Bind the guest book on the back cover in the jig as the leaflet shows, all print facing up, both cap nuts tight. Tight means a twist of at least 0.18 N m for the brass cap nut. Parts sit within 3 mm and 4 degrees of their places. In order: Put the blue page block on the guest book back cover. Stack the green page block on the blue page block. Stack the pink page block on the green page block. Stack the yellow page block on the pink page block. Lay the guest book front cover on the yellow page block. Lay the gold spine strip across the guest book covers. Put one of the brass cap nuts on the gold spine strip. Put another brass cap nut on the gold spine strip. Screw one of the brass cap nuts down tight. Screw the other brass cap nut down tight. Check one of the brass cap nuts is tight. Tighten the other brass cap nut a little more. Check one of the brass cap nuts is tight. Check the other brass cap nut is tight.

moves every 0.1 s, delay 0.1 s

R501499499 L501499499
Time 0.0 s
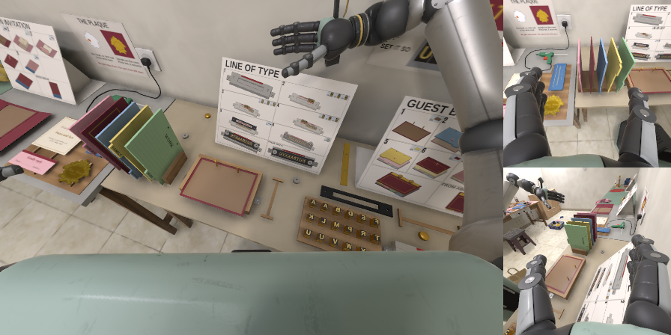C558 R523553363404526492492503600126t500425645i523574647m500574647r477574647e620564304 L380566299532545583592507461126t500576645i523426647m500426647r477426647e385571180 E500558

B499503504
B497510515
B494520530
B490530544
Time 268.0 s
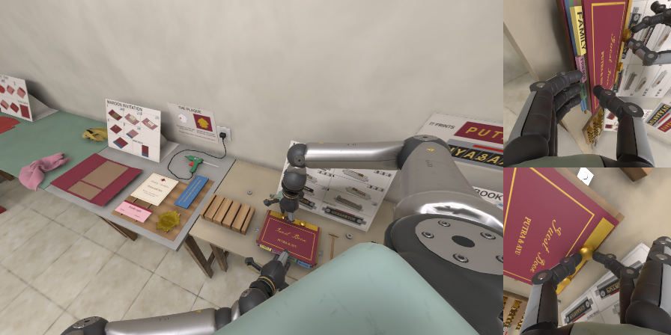C546 R539667343500600500471500596015t500483645i523598633m500516646r477600632e606572329 L533672303549558565534418547016t500518644i523484647m500484647r477484646e420626246 E474546

R500503498500479500500t500494500m500506501r500504497
R500502498500461500500t500493501i500502498
R500501499500451500500t500493501m500504500
R500500499500448500500i500501499r500501499
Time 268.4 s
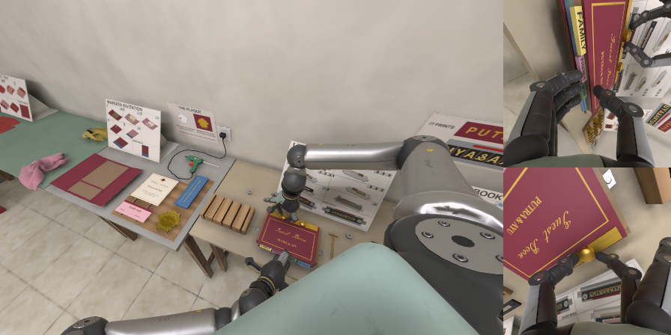C546 R539668343500600500427500568026t500477645i523602630m500521647r477602629e606572329 L533672303549558565534418547016t500518644i523484647m500484647r477484646e420626246 E474546

R499499499500447500500t500498500
R499499499500448500500e498495503
R499499499500447500500
R500499499500446500500t500501500
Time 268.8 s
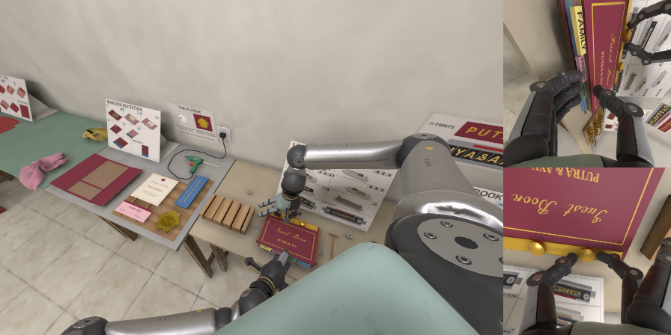C546 R539668343500600500400500505029t500476645i523602629m500522646r477603629e606571330 L533672303549558565534418547016t500518644i523484647m500484647r477484646e420626246 E474546

R500499499500446500500
R500499499500447500500
R500499499500448500500
R500500499500447500500e498496502
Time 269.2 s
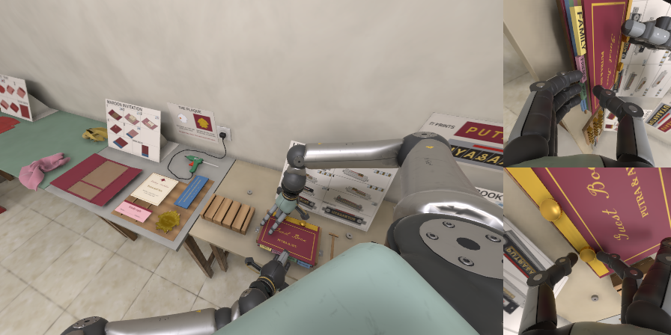C547 R539668343500600500428500430028t500476645i523602629m500522646r477602629e605570330 L533672303549558565534418547016t500518644i523484647m500484647r477484646e420626246 E474546

R499499499501447500500
R499499499501447500500
R500499498500447499500
R500499499500447499500
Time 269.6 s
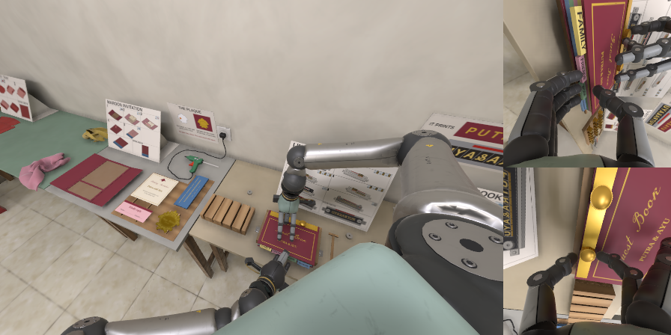C546 R539668343500600500501500400028t500476645i523602629m500522646r477602629e605569330 L533672303549558565534418547016t500518644i523484647m500484647r477484646e420626246 E474546

R499499499500447500500e499496502
R499499499500446500500
R500499499500447500500
R500499499500447500500
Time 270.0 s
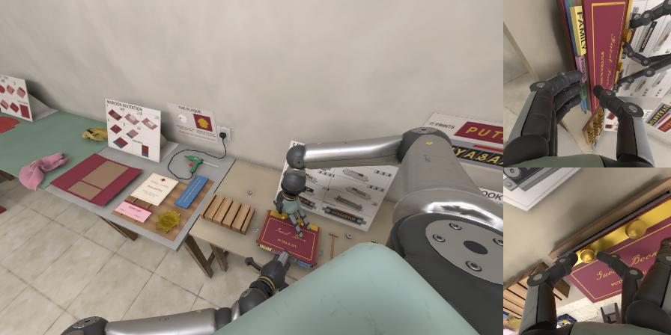C547 R539668343500600500580500440028t500476645i523602629m500522646r477602629e605567331 L533672303549558565534418547016t500518644i523484647m500484647r477484646e420626246 E474546

R500499499500448500500
R499499499500447500500e497494503
R499500499500447500500 Li500506498
R500499499500447500500
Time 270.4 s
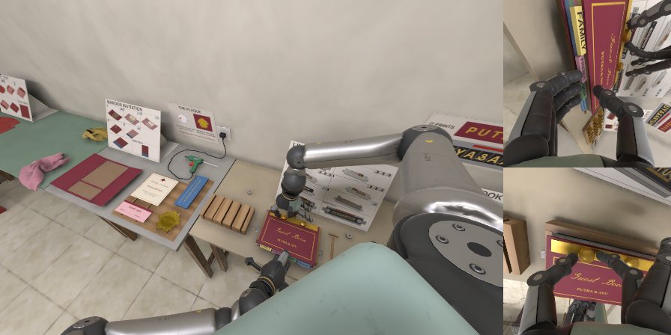C547 R539668343500600500600500505028t500476645i523602629m500522646r477602629e604566331 L533672303549558565534418547016t500518644i523484647m500484647r477484646e420626246 E474546

R500499498500460500500
R500499499500483500500
hold
hold
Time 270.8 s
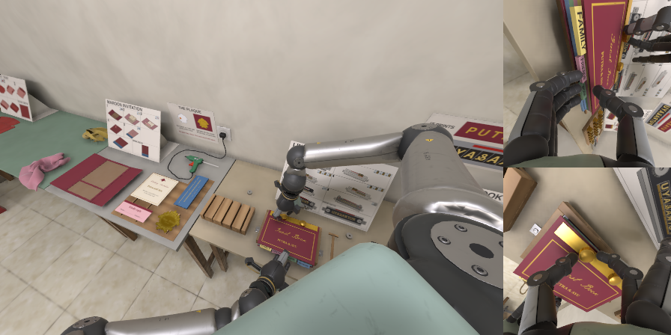C547 R539668343500600500587500549028t500476645i523602629m500522646r477602629e604566332 L533672303549558565534418547016t500518644i523484647m500484647r477484646e420626246 E474546

hold
Rt500504500m500497500
R499499498501501500500t500505500m500495500
R499499498501502500500t500502500m500498500
R500499499500503500500t500506498i500498501m500490497r500498502 Li500506499
R500499499500509500500t500514494i500494505m500478490r500494505
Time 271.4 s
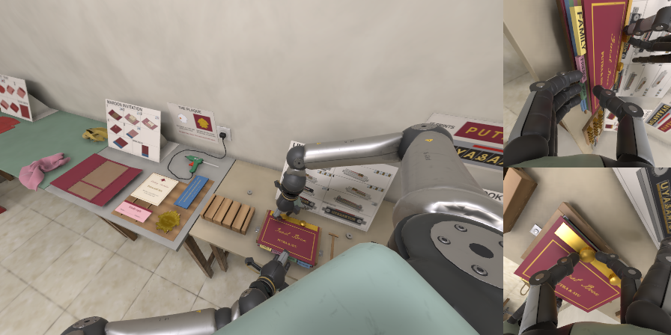C547 R539668343500600501588500547023t500479645i523602629m500520647r477602629e604566332 L533672303549558565534418547016t500518644i523484647m500484647r477484646e420626246 E474546

R500499499500518500500t500521491i500494505m500469485
R499499499500532500500t500517493i500494505m500475488r500494505
R498501498500545500500t500510496i500494505m500480491r500494505
R499501498500552500500t500510496i500493505r500494505 Li500506498
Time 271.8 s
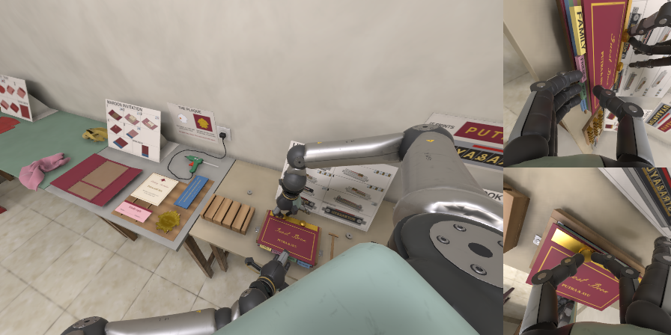C546 R539667343500600500598500521009t500487642i523596634m500513644r477597634e605566331 L533672303549558565534418547016t500518644i523484647m500484647r477484646e420626246 E474546

R499501498500552501500t500508497i500493504m500483493r500493505e501502499
R498501498500553501500t500506498i500493504m500486494r500496503
R498502499500553500500t500504499i500493504m500488496r500497502
R498502499500552500500t500503499i500493504m500489496
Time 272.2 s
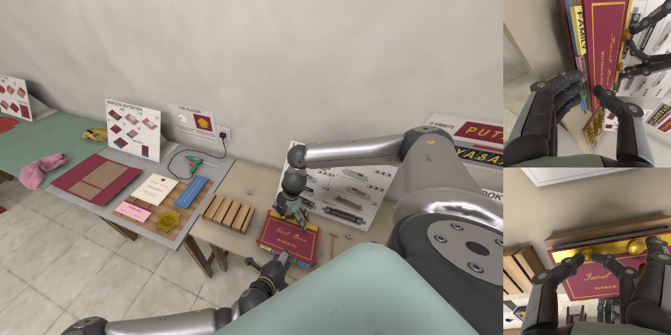C546 R539667343500600501584500445009t500487642i523588640m500514645r477590639e605567331 L533672303549558565534418547016t500518644i523484647m500484647r477484646e420626246 E474546

R498502499500552500500t500502500i500493504m500491497
R498502499500553501500t500501500i500494503m500493498e500501500
R498502500501553501500t500500501i500495502m500494498r500499500
R499502500501552500500t500499501m500495499
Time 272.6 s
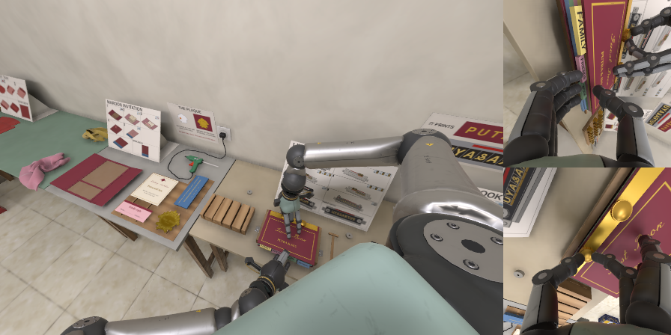C546 R539667343500600500520500402009t500487642i523581644m500514645r477589640e605568331 L533672303549558565534418547016t500518644i523484647m500484647r477484646e420626246 E474546

R499502500500552500500t500498501i500499500m500496499r500498501
R499502500500553501500i500502499m500497500r500497502
R499502500500553500500t500497501i500505498m500499500r500497501
R500502500500552500500t500497501i500507497r500500499e500501500
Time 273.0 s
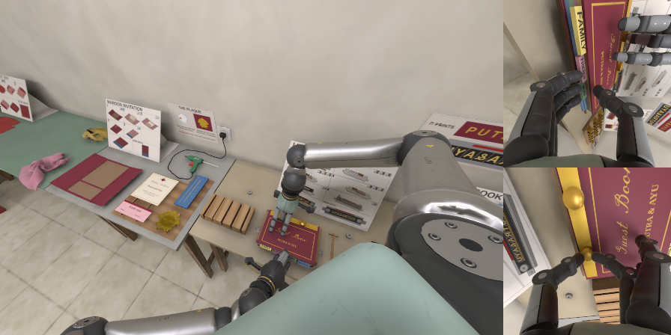C546 R539667343500600500437500423010t500486643i523579644m500514645r477586642e605570330 L534671303549558565534418546016t500518644i523484647m500484647r477484646e420626246 E474546

R500502500501553500500i500507497
R501502499500553500500t500500501i500505497m500497500
R501502499500552500500t500501500i500502499m500495499r500501500
R501502498500553500500r500499501
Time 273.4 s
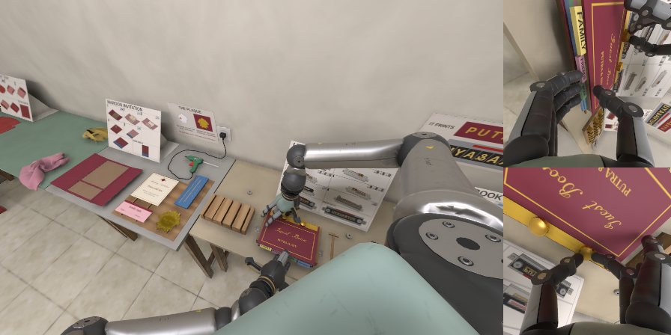C546 R538667343500600500402500481011t500485643i523586642m500514645r477586641e606570330 L534672303549558565534418546016t500518644i523484647m500484647r477484646e420626246 E474546

R501502498500552500500i500498501r500498502
R501502498500552500500i500498501m500498500r500498501e499502500
R501502499500552500500t500499501i500500499m500499500r500501500
R500502498500553500500i500504498r500503498 Li500505497
